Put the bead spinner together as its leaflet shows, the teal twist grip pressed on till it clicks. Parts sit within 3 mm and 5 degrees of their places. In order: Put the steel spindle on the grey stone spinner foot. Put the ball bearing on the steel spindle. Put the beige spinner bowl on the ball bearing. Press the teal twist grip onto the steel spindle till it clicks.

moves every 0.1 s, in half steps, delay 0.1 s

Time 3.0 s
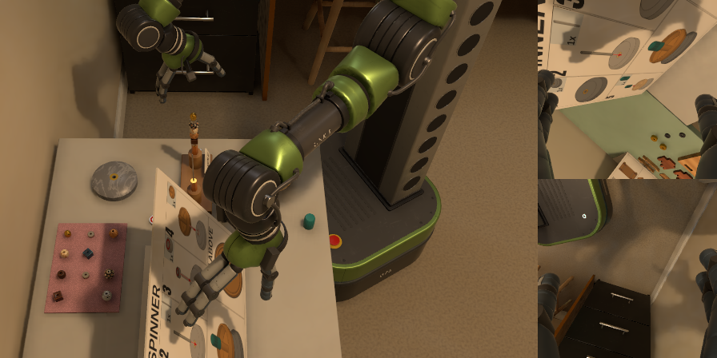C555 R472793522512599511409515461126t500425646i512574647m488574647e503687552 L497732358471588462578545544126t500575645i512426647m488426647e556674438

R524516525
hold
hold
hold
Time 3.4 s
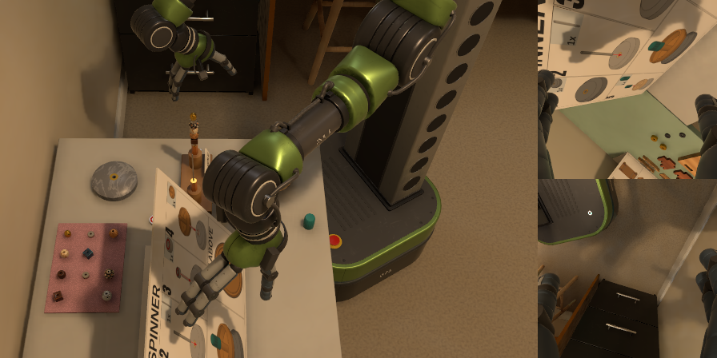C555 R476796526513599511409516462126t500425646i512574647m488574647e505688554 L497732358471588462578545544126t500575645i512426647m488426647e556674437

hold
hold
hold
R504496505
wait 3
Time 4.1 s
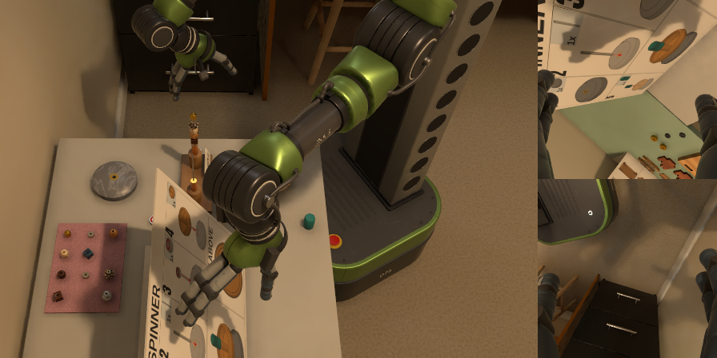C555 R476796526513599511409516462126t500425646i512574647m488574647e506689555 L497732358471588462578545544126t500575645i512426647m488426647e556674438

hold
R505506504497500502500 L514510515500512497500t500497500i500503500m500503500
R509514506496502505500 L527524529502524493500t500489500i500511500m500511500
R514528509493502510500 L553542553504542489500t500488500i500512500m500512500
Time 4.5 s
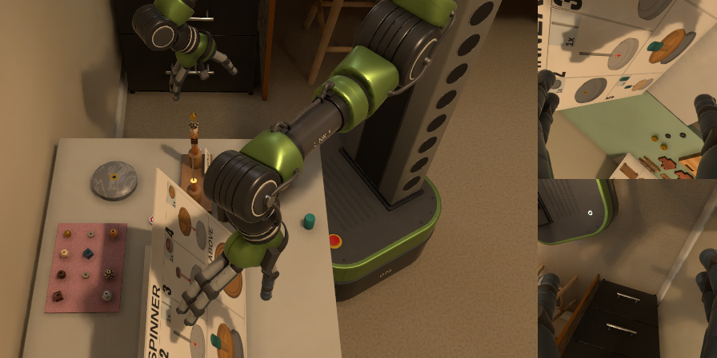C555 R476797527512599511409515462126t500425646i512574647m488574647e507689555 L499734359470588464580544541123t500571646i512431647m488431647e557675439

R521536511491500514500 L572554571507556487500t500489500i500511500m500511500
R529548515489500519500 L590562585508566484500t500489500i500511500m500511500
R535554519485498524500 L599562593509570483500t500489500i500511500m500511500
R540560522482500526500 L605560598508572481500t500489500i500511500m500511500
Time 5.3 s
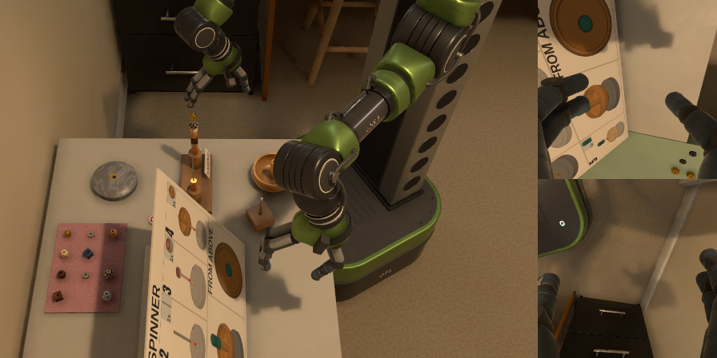C555 R486814532487599495409486461126t500425646i512574647m488574647e525696568 L527751386472596494594527480063t500541641i512461641m488461641e578693462

R555548536476500534500 L610542605511572479500t500489488i500511489m500511489
R554538537476498534500 L610538605510570477500t500489493i500510494m500510494
R551530537476498531500 L610536605510570477500t500490497i500509498m500509498
R544522534479498529500 L606532603510568477500t500488500i500511500m500511500
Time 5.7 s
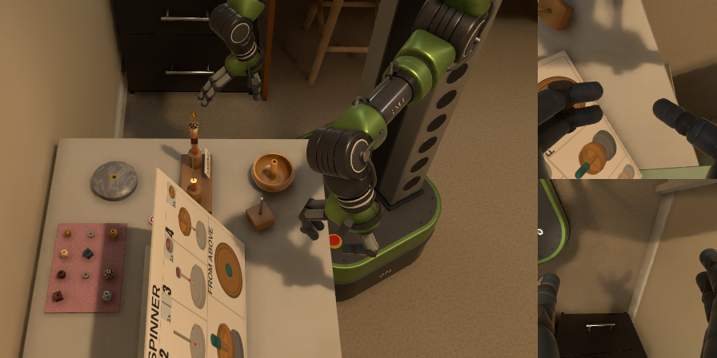C555 R494821537470594483414466463126t500425646i512574647m488574647e537698579 L544758403483598509583519447036t500527630i512474631m488474631e590697477

R539516531483498523500 L603528598510566477500t500497499i500502500m500502500
R531510524486498518500 L586522583510556480500t500492497i500506498m500506498
R525506519490498513500 L567516565508544484500t500498499i500501499m500501499
R514502512 L542510538t500493497i500506498m500506498
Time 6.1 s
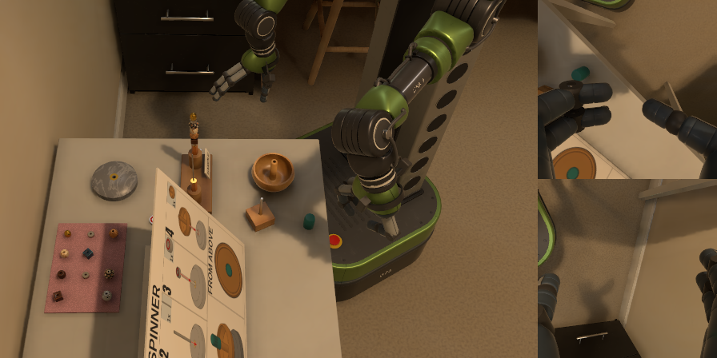C555 R499823540460588475418453466126t500425646i512574647m488574647e544697586 L559762416498599517564514424021t500519628i512481630m488481630e599697490

R508500507496500505500 Lt500499502i500502501m500502501
L509502508t500497499i500503499m500503499
L502500503500502500500t500502502i500499501m500499501
Lt500501501i500500501m500500501
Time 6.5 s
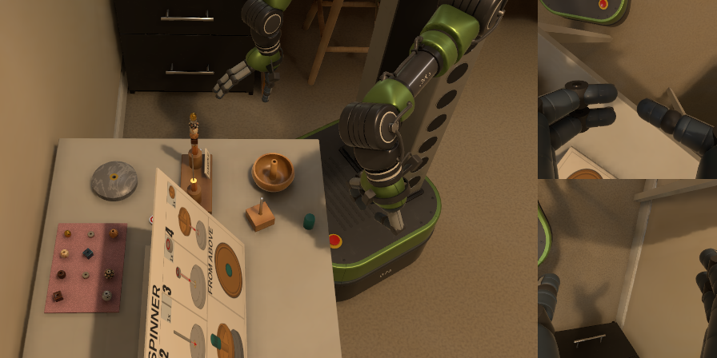C555 R500823541458587474419451467126t500425646i512574647m488574647e545697587 L561762419501598518559513421017t500517628i512483630m488483630e601697492

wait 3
R500500500 L502498503
R500502500
hold
hold
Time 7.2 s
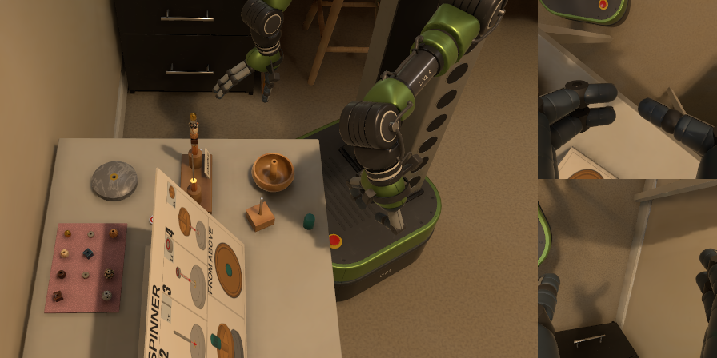C555 R500823541458587474419451467126t500425646i512574647m488574647e545697587 L561762419501598518559513420017t500518629i512483631m488483631e601697492

hold
hold
B501493505
B504481514
B508467524
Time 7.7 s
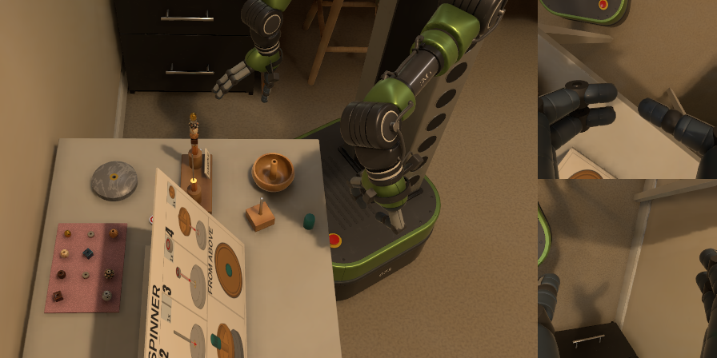C555 R498823541458587474420451465126t500425646i512574647m488574647e542697589 L562763420501598518560514422017t500518629i512483631m488483631e600697495

B511456532
B513447538
B514441543
B515439545
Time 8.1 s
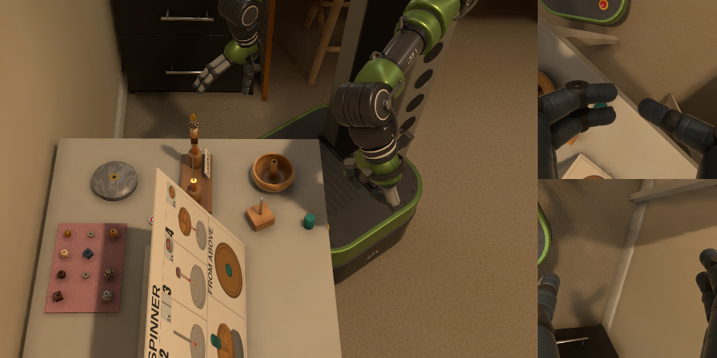C555 R482823548462587469424451457126t500425646i512574647m488574647e521697599 L558762435499598518569513428017t500518629i512483631m488483631e589697512

B515440544
B513445540
B511453535
B509463527
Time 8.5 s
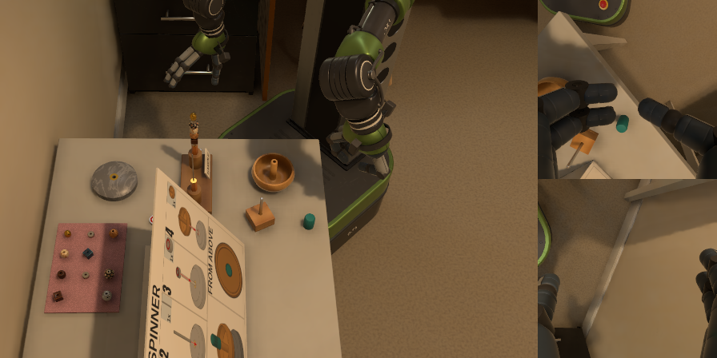C555 R464823552466587464430451448126t500425646i512574647m488574647e497697608 L553762449497598517577513437017t500518629i512483631m488483631e575697529

B506475518
B503489508
B506496502
B516495500
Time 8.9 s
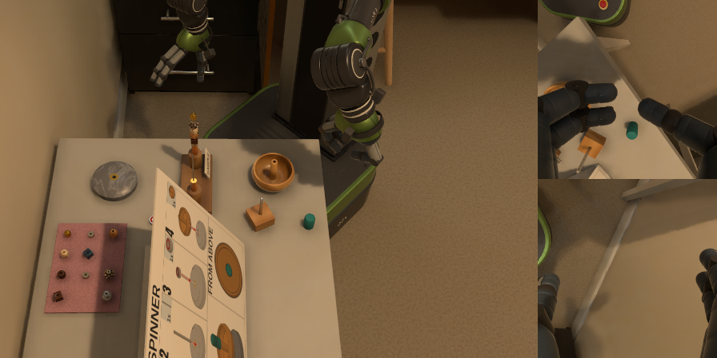C555 R459823553467587463431451446126t500425646i512574647m488574647e490697609 L551762452497598517579513440017t500518629i512483631m488483631e570697534

B529489500
L491500499 B541485500
B550481500
B555479501
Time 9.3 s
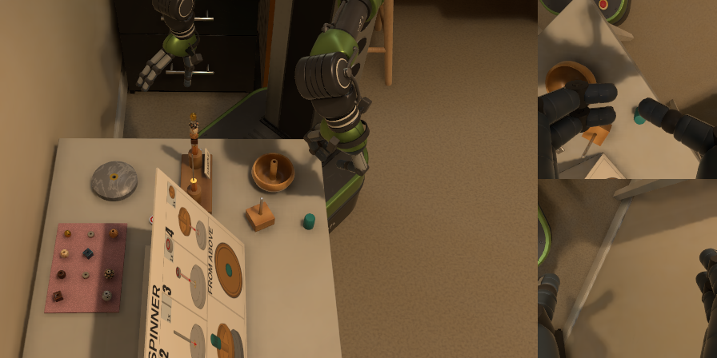C555 R445823544467587463432451446126t500425646i512574647m488574647e475697601 L538762444496598517579514440017t500518629i512483631m488483631e555697525

B556479501
B552480500
B546483500
B537486501
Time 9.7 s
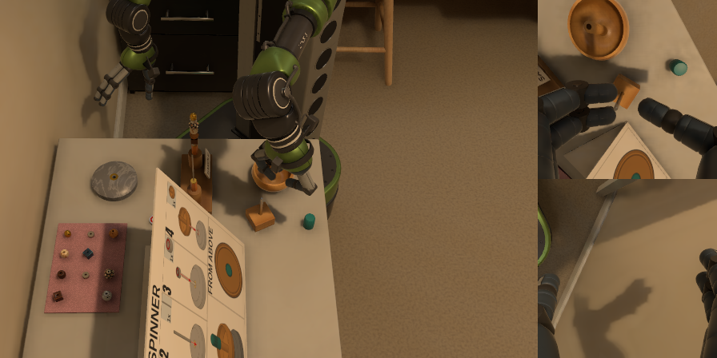C555 R422823533467587463432451446126t500425646i512574647m488574647e454697590 L515762433497598518579513440017t500518629i512483631m488483631e534697515

B526491501
B513495500
hold
hold
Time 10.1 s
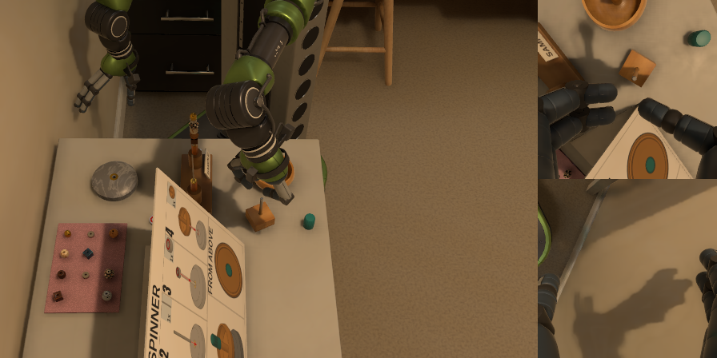C555 R416823529467587463432451446126t500425646i512574647m488574647e447697587 L509762429497598517579513440017t500518629i512483631m488483631e527697512

hold
hold
hold
hold
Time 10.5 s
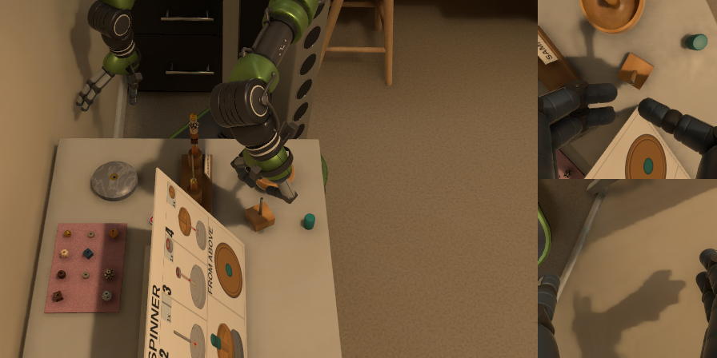C555 R417823530467587463432451446126t500425646i512574647m488574647e447697586 L510762430496598517579514440017t500518629i512483631m488483631e528697511

hold
hold
hold
L503514503
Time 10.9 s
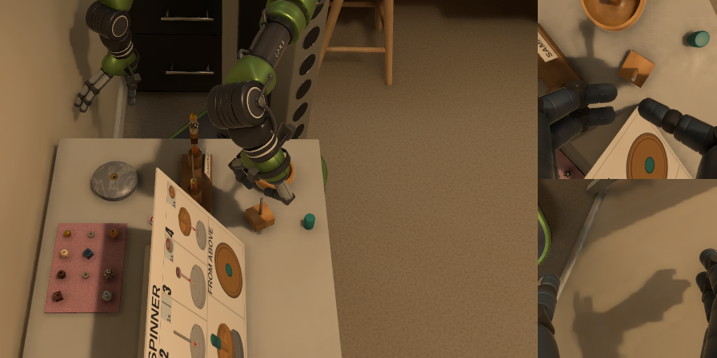C555 R416823530467587463432451446126t500425646i512574647m488574647e447697586 L510762429496598517579513440017t500518629i512483631m488483631e527697511

L501534504
L501554504500502500500
L501568504
L501574504
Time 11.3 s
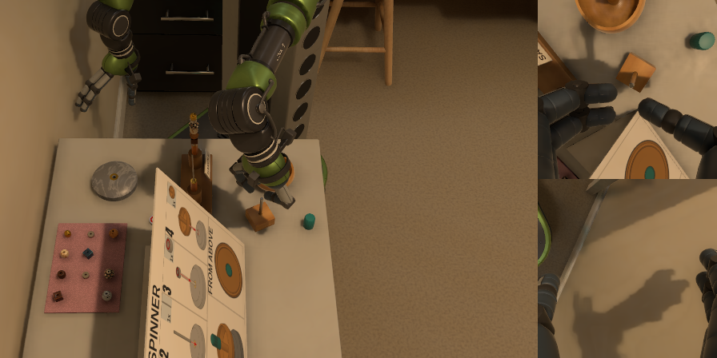C555 R416823530467587463432451446126t500425646i512574647m488574647e447697586 L510769430497598518579514440017t500518629i512483631m488483631e527697510

L501576504
L501568502
L501558502
L501546502
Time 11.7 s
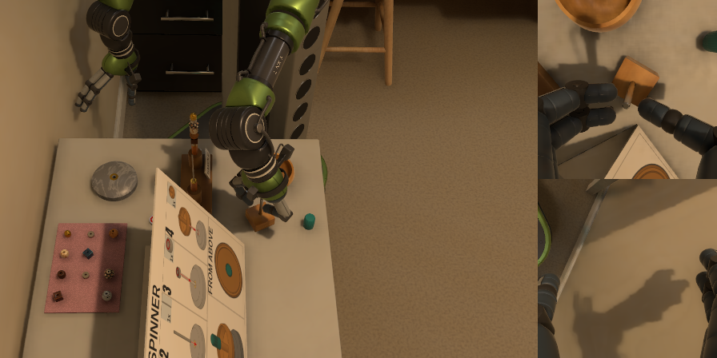C555 R416823530467587463432451446126t500425646i512574647m488574647e447697586 L510780430497598518578514439017t500518629i512483631m488483631e526697508

L501536502
L501522502
hold
hold
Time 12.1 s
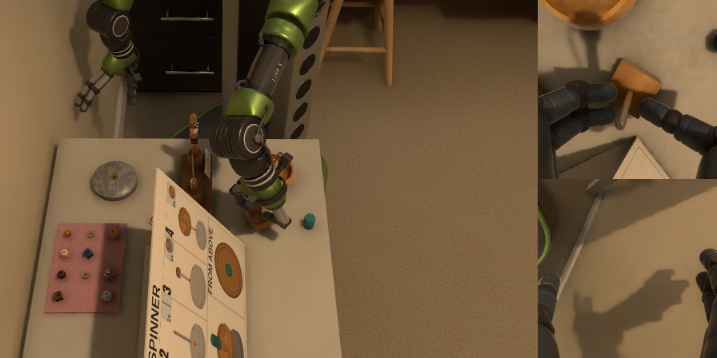C555 R416823530467587463432451446126t500425646i512574647m488574647e447697586 L510785430497598518578514439017t500518629i512483631m488483631e526698507

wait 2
L500500500t500495500i500505500m500505500
L499500498
Lt500495500i500505500m500505500
Lt500495500i500505500m500505500
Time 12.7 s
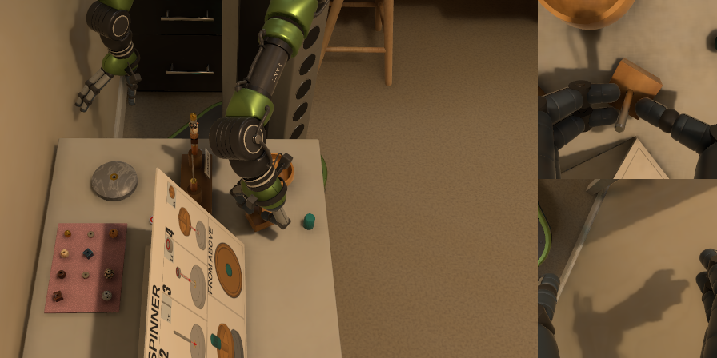C555 R416823530467587463432451446126t500425646i512574647m488574647e447697586 L510785430497598517578514439009t500514629i512487631m488487631e526698507

Lt500495500i500505500m500505500
Lt500495500i500505500m500505500
Lt500495500i500505500m500505500
Lt500499499i500501499m500501499
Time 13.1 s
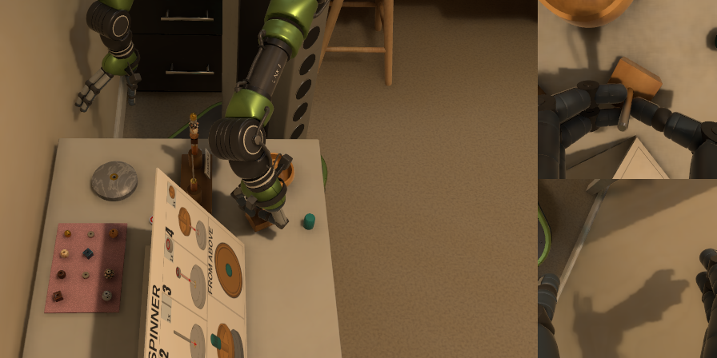C555 R416823530467587463432451446126t500425646i512574647m488574647e447697586 L510785430497598517578514439000t500508629i512492631m488493631e526698506

Lt500498497i500503497m500501498
Lt500495496i500505496m500502498
Lm500502498
L501496502i500505498m500503499
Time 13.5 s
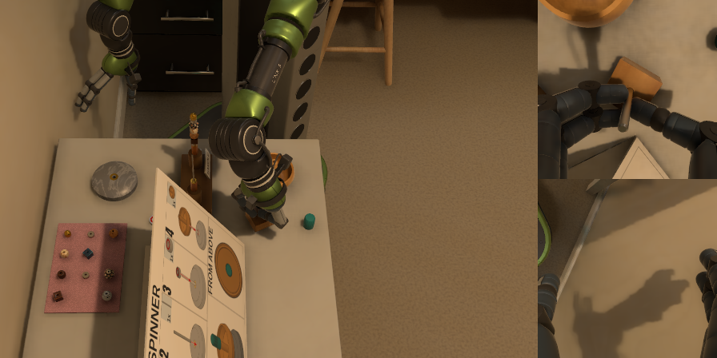C555 R416823530467587463432451446126t500425646i512574647m488574647e447697586 L510785430497598517578514439000t500507628i512492630m488495629e526698506

L501482502i500506497
L501466502
L498448501t500496498
L493434498
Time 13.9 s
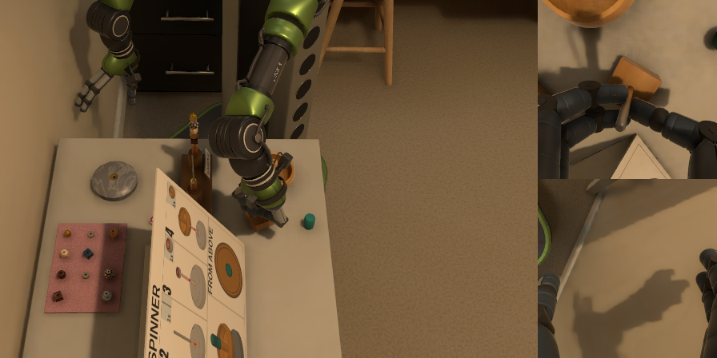C555 R416823530467587463432451446126t500425646i512574647m488574647e447697586 L510782430496598517578513439000t500507628i512492630m488496629e526697508

L476414494498498501500
L458398491496496501500
L438388485493494505500
L423384485491492506500
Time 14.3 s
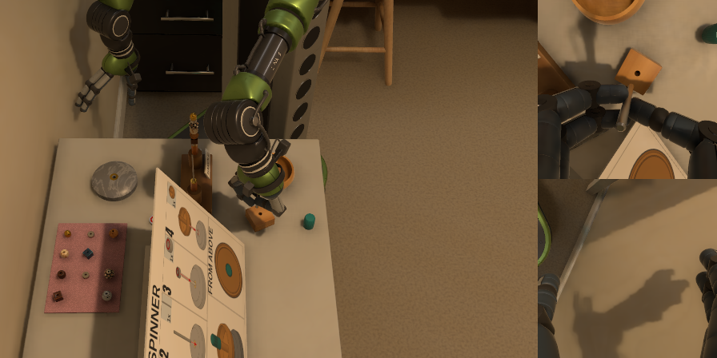C555 R416823530467587463432451446126t500425646i512574647m488574647e447697586 L506769428496599516579513440000t500507628i512492630m488496629e527697508

L411388486491490506500
L401394494489490504500
L388410505488490503500
L379428519485492500500
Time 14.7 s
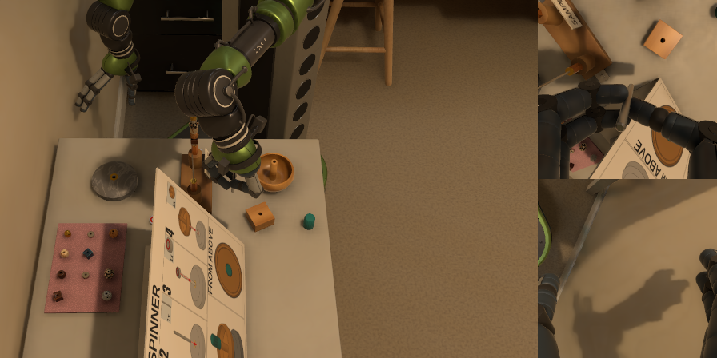C555 R416823530467587463432451446126t500425646i512574647m488574647e447697586 L492752426493599510582511443000t500507628i512492630m488496629e525698504

L372458535485494500500
L371488548487496499500
L377524559495502498500
L385552562506510498500
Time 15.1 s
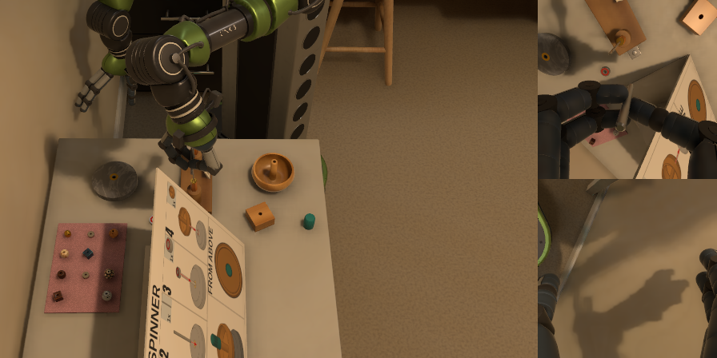C555 R416823530467587463432451446126t500425646i512574647m488574647e447697586 L472746431494600501584506445000t500507628i512492630m488496629e521697500

L393574561514518497500
L398586559518520497500
L401592554517522500500
L402594551515524500500
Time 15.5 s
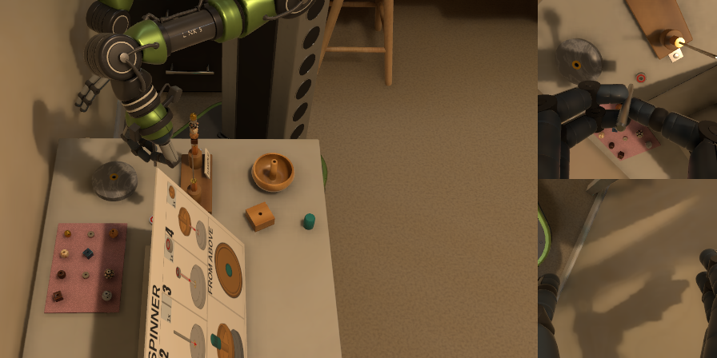C555 R416823530467587463432451446126t500425646i512574647m488574647e447697586 L455757440497600508579507439000t500507628i512492630m488496629e513696495

L402592547513524501500
L406584541513524499500
L421570533511520500500
L440552523507516502500
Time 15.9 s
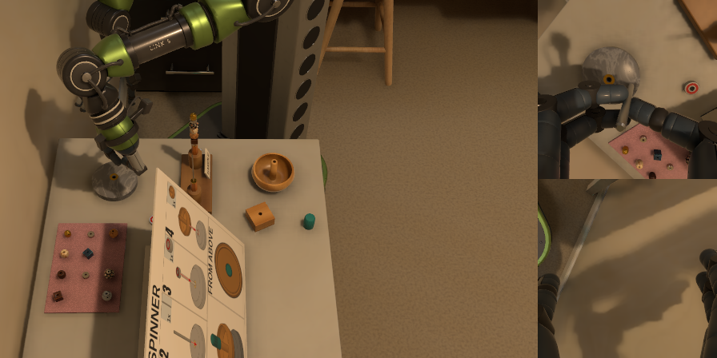C555 R416823530467587463432451446126t500425646i512574647m488574647e447697587 L440771447499599515571512430000t500507628i512492630m488496629e500693490

L463532515i500507496
hold
hold
L501500502
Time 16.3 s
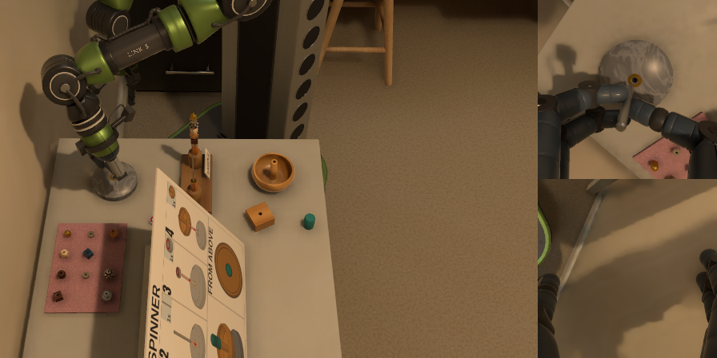C555 R416823530467587463432451446126t500425646i512574647m488574647e447697587 L434777449499598518567514427000t500507628i512492630m488496629e496692489

hold
hold
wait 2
L502498499
hold
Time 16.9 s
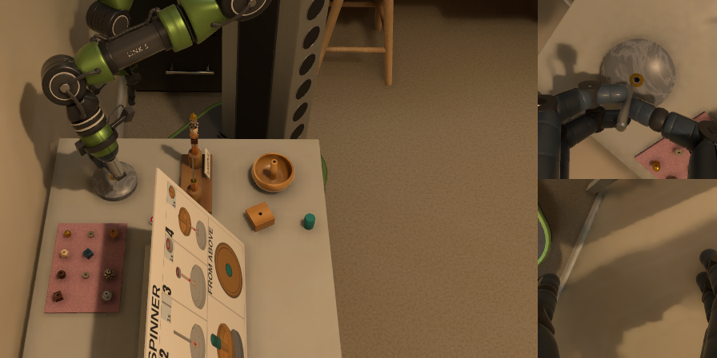C555 R416823530467587463432451446126t500425646i512574647m488574647e447697587 L434777449499598518567514427000t500507628i512492630m488496629e496692489

hold
L502500499
L504506500499500498500
L506510500
L506512500499500496500
L506512500
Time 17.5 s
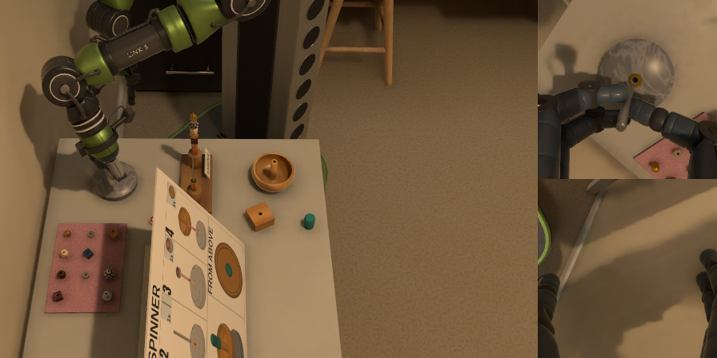C555 R416823530467587463432451446126t500425646i512574647m488574647e447697587 L434778449500598518567513427000t500507628i512492630m488496629e495692489

L504512499
L504512500497500499500
L504514500
L503514501
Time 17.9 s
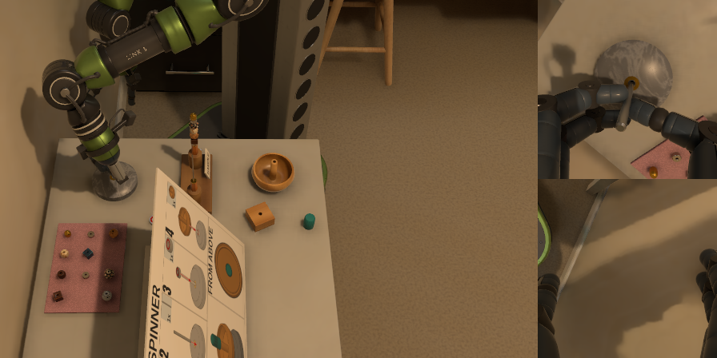C555 R416823530467587463432451446126t500425646i512574647m488574647e447697587 L435780449501599517567512427000t500507628i512492630m488496629e494691488

L503514501
L500514500
L500512500t500497499i500508495
L502514499
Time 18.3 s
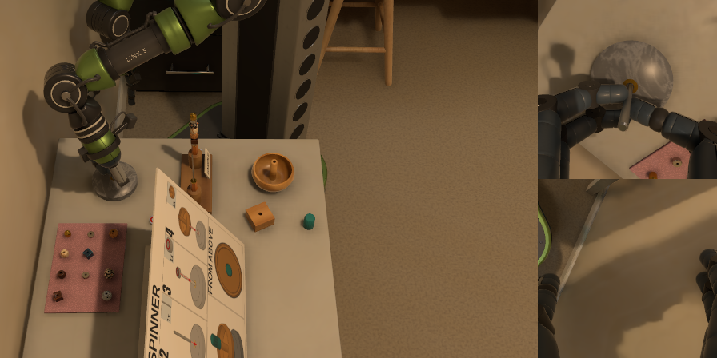C555 R416823530467587463432451446126t500425646i512574647m488574647e447697587 L435782449501599516567511427000t500507628i512492630m488496629e493691488

L503514501
L503512501
hold
hold
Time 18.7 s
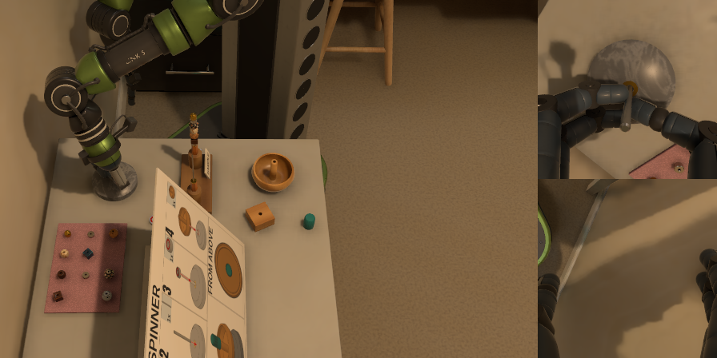C555 R416823530467587463432451446126t500425646i512574647m488574647e447697587 L435785449501599516567511427000t500507629i512492630m488496629e492690487

hold
hold
L503500501t500498499i500504498
Lt500501500i500501500m500501500
L503502501t500502500i500499500m500498500
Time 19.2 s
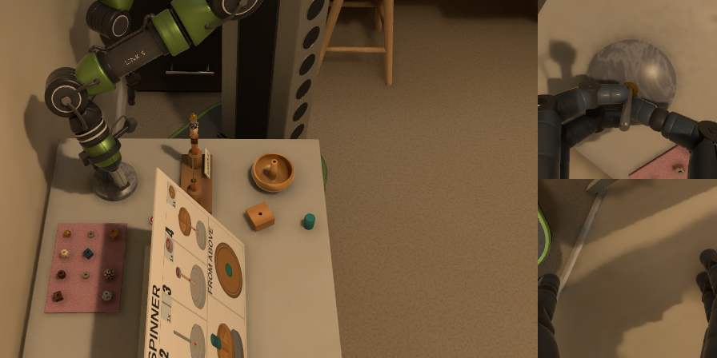C555 R416823530467587463432451446126t500425646i512574647m488574647e447697587 L435785449501599516567511427000t500507629i512492631m488497629e492690487

Lt500503500i500497500m500497500
Lt500504500i500496500m500495500
Lt500508500i500492500m500490501
L500498500t500515501i500485500m500483502
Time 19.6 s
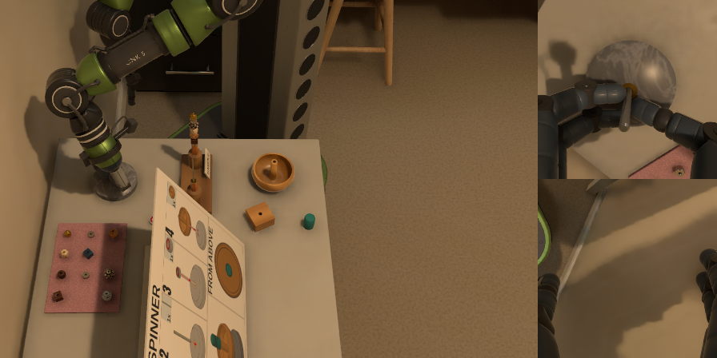C555 R416823530467587463432451446126t500425646i512574647m488574647e447697587 L435785449501599516567511427006t500513629i512488631m488491629e492690487

L500494500i500488500m500485502
L500476500m500490501
L503454501m500495500
L507422497
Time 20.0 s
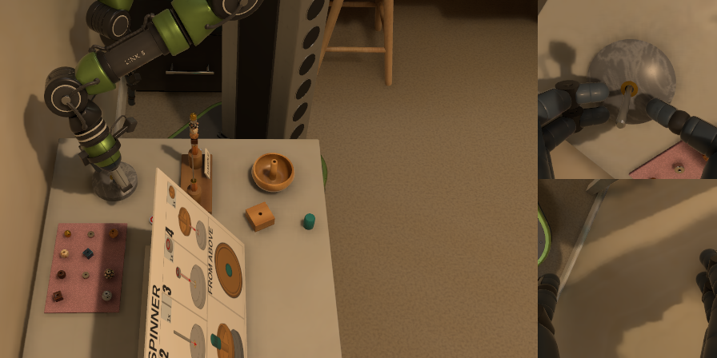C555 R416823530467587463432451446126t500425646i512574647m488574647e447697587 L434782449501599516567511427031t500525630i512476631m488477631e493691488

L514402492500498500500
L526412479496490501500
L540440470493478505500
L547468462488468507500
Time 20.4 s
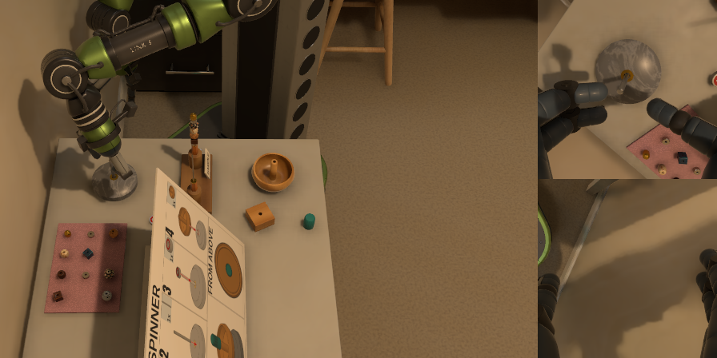C555 R416823530467587463432451446126t500425646i512574647m488574647e447697587 L437770446500599515570511429032t500525630i512476631m488476631e500693490

L550484459484460508500
L556494457482456509500
L561498453483454511500
L559502453481452512500
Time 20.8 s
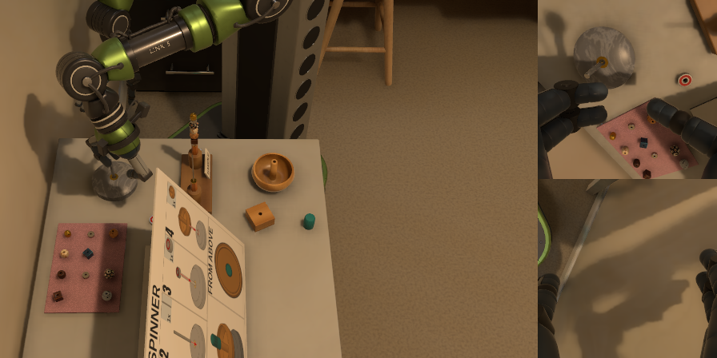C555 R416823530467587463432451446126t500425646i512574647m488574647e447697587 L445768439492600505583509446032t500525630i512476631m488476631e506695492

L555504455483454511500
L555514455484460508500
L555526455487470505500
L549536460491480504500
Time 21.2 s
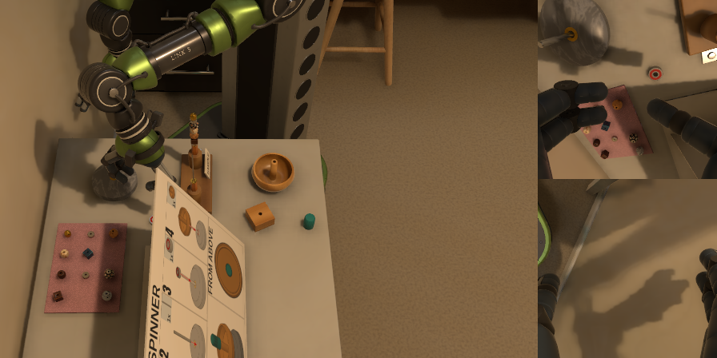C555 R416823530467587463432451446126t500425646i512574647m488574647e447697587 L454770432487599495593510465032t500525630i512476631m488476631e511696493

L539540468
L525532482
L513518490
hold
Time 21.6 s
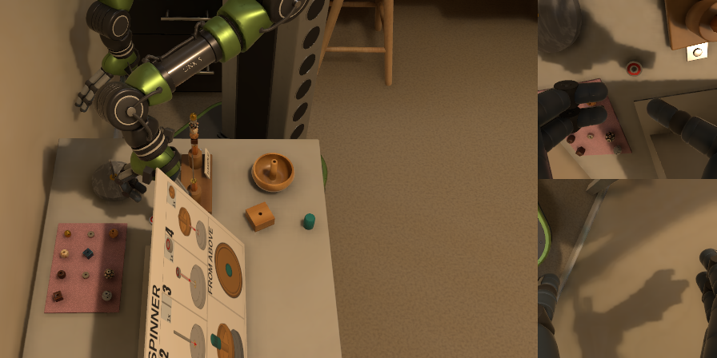C555 R416823530467587463432451446126t500425646i512574647m488574647e447697586 L458775427486599492594511469032t500525630i512476631m488476631e512696492

hold
hold
L501516502
L501534504
L501556504
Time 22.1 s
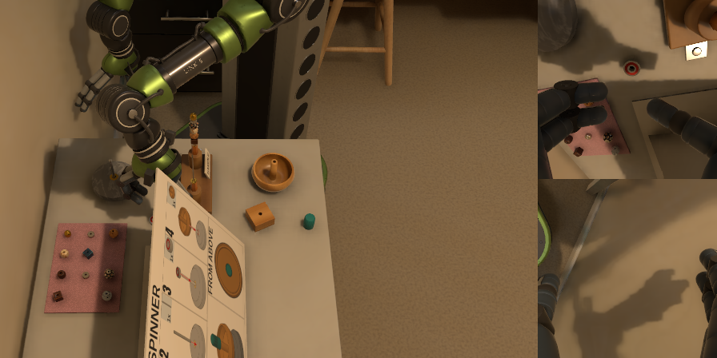C555 R416823530467587463432451446126t500425646i512574647m488574647e447697587 L459776427486599492594510469032t500525630i512476631m488476631e512696492

L501568504
L503568501
L503560503
L503548501
